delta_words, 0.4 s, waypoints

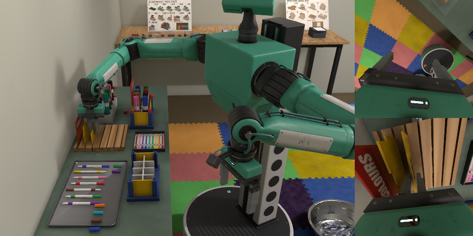R -372 784 1329, 0 100 1, 100 0 4, 16. L 155 600 690, 0 100 0, -44 0 90, 110. Base. Camera 850, 0 48 88, 100 0 0

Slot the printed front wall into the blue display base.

R down 1 tipaway 0 close 16 L right 0 tipaway 0 B500500500
